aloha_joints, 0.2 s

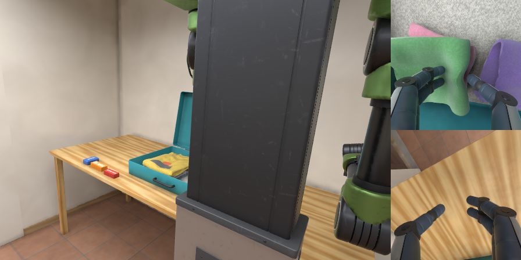R joints -3 -9 118 -16 -67 -156, 480 -229 202, 9 -1 -100, -94 34 -8, 38, tips 0 -28 145, 12 27 147, -12 27 147. L joints 23 15 68 15 -54 151, 551 408 60, -14 0 -99, 99 0 -14, 38, tips 0 28 146, 12 -27 146, -12 -27 146. Torso joints 760. Base. Camera -518 -146 636, 81 54 -23, 57 -82 6
[0.410, 0.262, 1.190, 0.264, -0.950, 2.630, 0.30, 0.000, 0.028, 0.146, 0.012, -0.027, 0.146, -0.012, -0.027, 0.146, -0.055, -0.162, 2.060, -0.287, -1.167, -2.715, 0.30, 0.000, -0.028, 0.145, 0.012, 0.027, 0.147, -0.012, 0.027, 0.147, 0.760, 0.000, 0.000, 0.000]

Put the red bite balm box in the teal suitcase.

[0.405, 0.279, 1.167, 0.262, -0.941, 2.635, 0.36, 0.000, 0.032, 0.146, 0.012, -0.030, 0.146, -0.012, -0.031, 0.146, -0.055, -0.162, 2.060, -0.287, -1.167, -2.715, 0.30, 0.000, -0.028, 0.145, 0.012, 0.027, 0.147, -0.012, 0.026, 0.147, 0.760, 0.000, 0.000, 0.000]
